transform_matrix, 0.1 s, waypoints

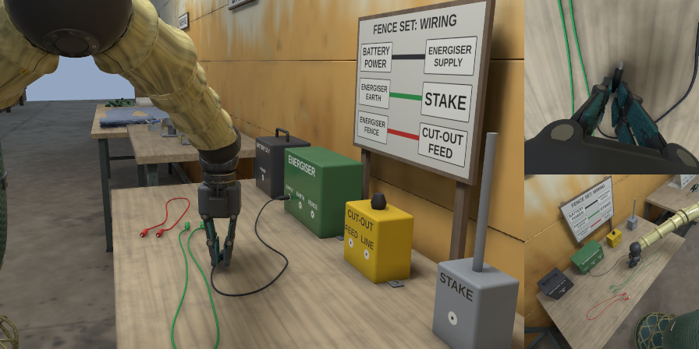R 604 -267 854, 0 -1 -100, 92 -40 0, 12. Base. Camera 337 -1139 1235, 37 90 -23, 93 -38 0
matrix: 0.402 0.916 0.000 0.604 0.916 -0.402 -0.009 -0.267 -0.008 0.004 -1.000 0.854; gripper: 0.012
base: 0.000 0.000 0.000

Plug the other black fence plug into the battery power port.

matrix: 0.409 0.912 -0.002 0.610 0.912 -0.409 0.002 -0.251 0.001 -0.003 -1.000 0.890; gripper: 0.000
base: 0.001 0.000 -0.001
